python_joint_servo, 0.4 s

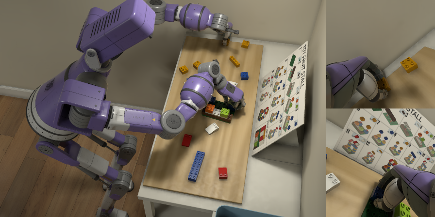R joints 100 -2 -75 71 27 -92 82, 610 90 41, 2 1 -100, 96 -28 2, 25, tips 14 26 124, 23 67 125, 6 66 125, -10 43 55. L joints 93 58 -62 76 38 -90 91, 575 493 32, 0 0 -100, -24 -97 0, 25, tips 16 -27 124, 23 -68 125, 6 -68 125, -10 -41 63. Torso joints 355. Base. Camera 507 -1076 1498, -10 61 -79, 99 10 -5
right.servo_j([1.746, -0.031, -1.301, 1.239, 0.464, -1.597, 1.428])
right.gripper.move(0.025)
right.move_thumb(0.014, 0.026, 0.124)
right.move_index(0.023, 0.067, 0.125)
right.move_middle(0.006, 0.066, 0.125)
right.move_ring(-0.010, 0.043, 0.055)
left.servo_j([1.622, 1.010, -1.089, 1.335, 0.662, -1.569, 1.594])
left.gripper.move(0.025)
left.move_thumb(0.016, -0.027, 0.124)
left.move_index(0.023, -0.068, 0.125)
left.move_middle(0.006, -0.068, 0.125)
left.move_ring(-0.010, -0.041, 0.063)
torso.move(0.355)
base.move(0.000, 0.000, 0.000)

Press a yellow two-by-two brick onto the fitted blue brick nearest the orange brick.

right.servo_j([1.722, -0.035, -1.313, 1.215, 0.445, -1.568, 1.433])
right.gripper.move(0.011)
right.move_thumb(0.018, 0.059, 0.111)
right.move_index(0.021, 0.049, 0.119)
right.move_middle(0.005, 0.050, 0.118)
right.move_ring(-0.010, 0.043, 0.056)
left.servo_j([1.624, 1.004, -1.090, 1.325, 0.661, -1.566, 1.590])
left.gripper.move(0.011)
left.move_thumb(0.019, -0.060, 0.110)
left.move_index(0.021, -0.048, 0.119)
left.move_middle(0.006, -0.050, 0.118)
left.move_ring(-0.010, -0.041, 0.059)
